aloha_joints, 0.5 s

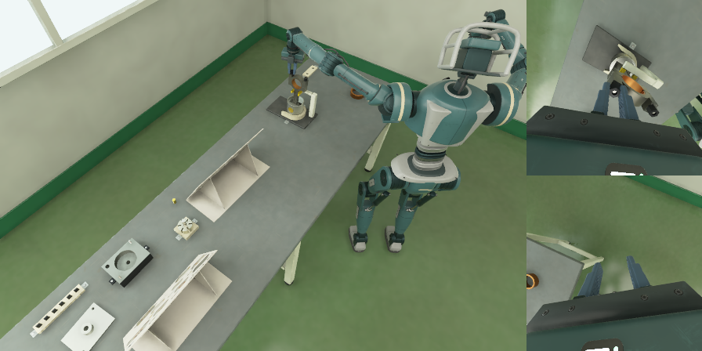R joints 88 44 -66 66 -108 89 19, 636 -349 329, 37 1 -93, 0 -100 -1, 44. L joints -49 122 22 47 -53 83 -44, 455 630 286, 0 -1 -100, -31 -95 1, 17. Torso joints 445. Base. Camera -1045 747 1409, 59 2 -81, 2 -100 -1
[-0.862, 2.138, 0.388, 0.815, -0.925, 1.456, -0.768, 0.15, 1.538, 0.765, -1.147, 1.155, -1.882, 1.562, 0.329, 0.40, 0.445, 0.000, 0.000, 0.000]

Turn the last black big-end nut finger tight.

[-0.886, 2.107, 0.478, 0.816, -0.991, 1.482, -1.839, 0.11, 1.538, 0.766, -1.146, 1.156, -1.882, 1.562, 0.329, 0.40, 0.445, 0.000, 0.000, 0.000]
